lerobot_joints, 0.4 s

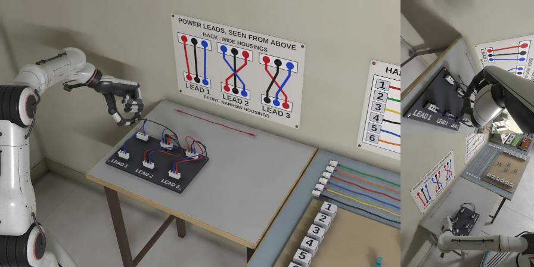R joints -44 25 88 -71 80 15, 586 277 908, -5 -64 -76, 97 15 -19, 0, tips 25 55 155, 28 75 157, 9 64 89, -14 61 79, -31 59 72. Torso joints 380. Base. Camera -66 -1007 2030, 45 62 -64, 78 -62 -6
{"j1.pos": -44.4, "j2.pos": 25.0, "j3.pos": 88.3, "j4.pos": -70.5, "j5.pos": 80.4, "j6.pos": 15.3, "grip.pos": 0, "thumb_x.pos": 25.1, "thumb_y.pos": 55.1, "thumb_z.pos": 154.6, "index_x.pos": 27.6, "index_y.pos": 74.6, "index_z.pos": 156.7, "middle_x.pos": 9.2, "middle_y.pos": 64.2, "middle_z.pos": 88.6, "ring_x.pos": -14.1, "ring_y.pos": 61.2, "ring_z.pos": 79.4, "little_x.pos": -31.2, "little_y.pos": 59.2, "little_z.pos": 72.0, "t1.pos": 379.7, "forward.pos": 0.0, "left.pos": 0.0, "turn_left.pos": 0.0}

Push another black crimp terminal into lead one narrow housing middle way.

{"j1.pos": -57.5, "j2.pos": 28.6, "j3.pos": 106.9, "j4.pos": -105.5, "j5.pos": 90.3, "j6.pos": 32.2, "grip.pos": 0, "thumb_x.pos": 26.5, "thumb_y.pos": 64.9, "thumb_z.pos": 149.5, "index_x.pos": 28.1, "index_y.pos": 67.1, "index_z.pos": 152.5, "middle_x.pos": 9.2, "middle_y.pos": 63.6, "middle_z.pos": 89.0, "ring_x.pos": -14.3, "ring_y.pos": 61.6, "ring_z.pos": 79.2, "little_x.pos": -30.5, "little_y.pos": 58.9, "little_z.pos": 72.4, "t1.pos": 379.8, "forward.pos": 0.0, "left.pos": 0.0, "turn_left.pos": 0.0}
